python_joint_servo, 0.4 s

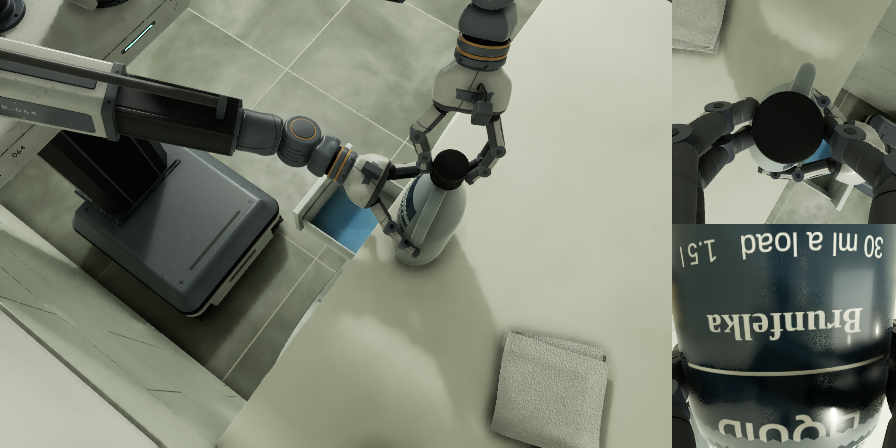R joints -32 73 154 -102 -22 16, 752 159 1000, 96 17 -20, -17 98 -2, 126, tips 0 -72 146, 12 73 146, -12 73 146. L joints 9 103 251 28 -92 23, 755 165 1163, 24 -44 -86, -88 -47 0, 42, tips 0 33 145, 12 -25 147, -12 -27 147. Torso joints 711. Camera 806 -176 1777, -20 28 -94, 81 59 0
right.servo_j([-0.553, 1.270, 0.154, -1.774, -0.382, 0.281])
right.gripper.move(0.126)
right.move_thumb(0.000, -0.072, 0.146)
right.move_index(0.012, 0.073, 0.146)
right.move_middle(-0.012, 0.073, 0.146)
left.servo_j([0.158, 1.802, 0.251, 0.496, -1.603, 0.402])
left.gripper.move(0.042)
left.move_thumb(0.000, 0.033, 0.145)
left.move_index(0.012, -0.025, 0.147)
left.move_middle(-0.012, -0.027, 0.147)
torso.move(0.711)

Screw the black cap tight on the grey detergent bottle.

right.servo_j([-0.549, 1.266, 0.154, -1.780, -0.374, 0.294])
right.gripper.move(0.113)
right.move_thumb(0.000, -0.040, 0.152)
right.move_index(0.012, 0.045, 0.151)
right.move_middle(-0.012, 0.046, 0.151)
left.servo_j([0.161, 1.802, 0.253, 0.494, -1.611, 0.403])
left.gripper.move(0.062)
left.move_thumb(0.000, 0.041, 0.145)
left.move_index(0.012, -0.040, 0.146)
left.move_middle(-0.012, -0.037, 0.147)
